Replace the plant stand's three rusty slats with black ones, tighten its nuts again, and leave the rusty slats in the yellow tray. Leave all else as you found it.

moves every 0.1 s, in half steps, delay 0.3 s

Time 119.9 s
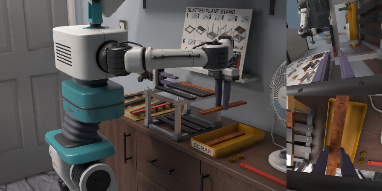C516 R580623628499600500559500419029e557554557 L539612716557500418500600500024e443576738

R500574500
R500556500
R498536499
R500522500
R500512500
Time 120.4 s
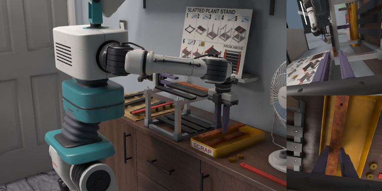C516 R580648628499600500559500419029e557565559 L539612715557500418500600500024e443576738

R500510500500500500513
hold
hold
hold
hold
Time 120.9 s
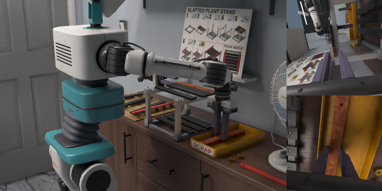C516 R579654628500600500559500419029e557568559 L539612715557500418500600500024e443576738

hold
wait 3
L504500495
R500498500 L507500490
R500490500 L512500483
R500478500 L512500481
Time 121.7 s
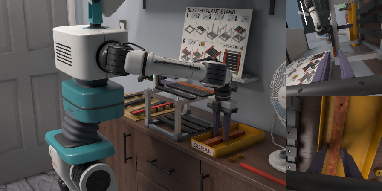C516 R579654628500600500559500419042e557568559 L539612715557500418500600500024e443576738

R500456500 L512500483
R500436500 L509498486500500500476
R500418500
R500406500 L503500499
R500400500500500500500
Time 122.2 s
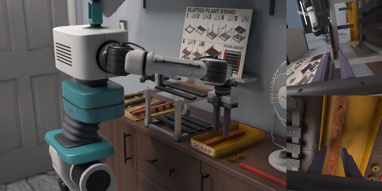C516 R580647628500600500559500419042e557565559 L542612711557500418500600500024e444577738

R500400500
R500400500e499452502
R499400504e498450506
R493408517500504500500 L500494500
R488420532500514500500 L500486500
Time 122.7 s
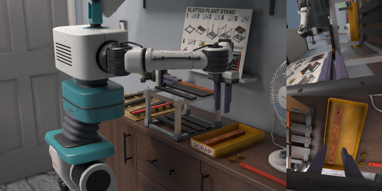C516 R579620628500600500559500419042e557555556 L543612710557500418500600500008e444577738

R482444551499536502500 L499480502
R477470566499556502500 L499482502
R473490579498566499500 L500488500
R469496589498568499500
R468500593500568500500
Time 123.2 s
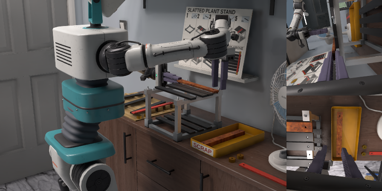C516 R576599637500600500542501409042e557544563 L543609710557500418500600500008e443575739

R469500591503568499500
R467500590503568499500
R467500590500568500500
R468500593500568500500
R469500591501566498500
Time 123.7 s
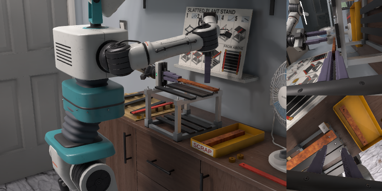C516 R568599659500600500485500401042e553541586 L543608710557500418500600500008e442574739

R473500579501558498500
R477500564503548499500
R485500546503534499500 L500500500
R493500529501520498500
R498500514501510498500
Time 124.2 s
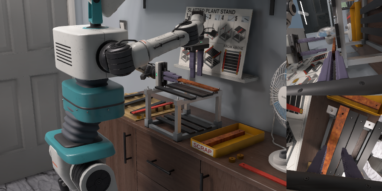C516 R559598685499600499427499432042e540541612 L543608710557500418500600500008e442574739

hold
hold
hold
hold
R501510496
